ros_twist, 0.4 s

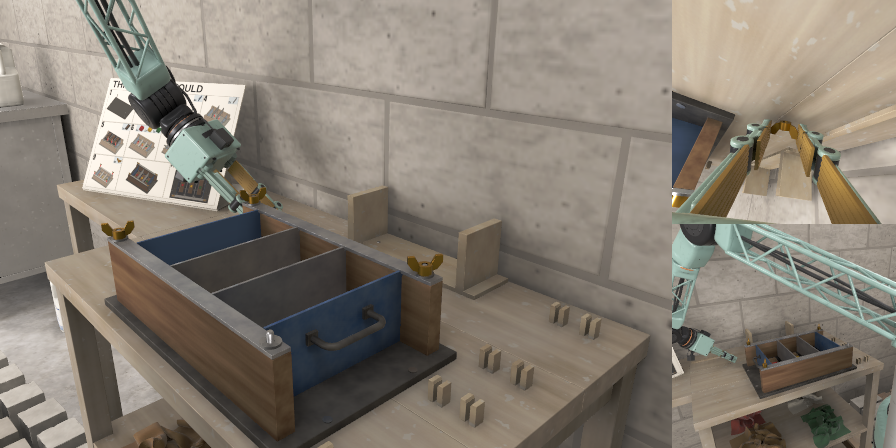R 880 248 32, 26 -69 -68, 93 35 -1, 43. Base. Camera 163 -610 448, 68 65 -35, 69 -73 -2

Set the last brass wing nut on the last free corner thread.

twist: {linear: {x: -0.003, y: 0.010, z: -0.010}, angular: {x: -0.41, y: -0.18, z: 0.17}}
gripper: {position: 0.062}
cmd_vel: {linear: {x: 0.000, y: 0.000}, angular: {z: 0.000}}
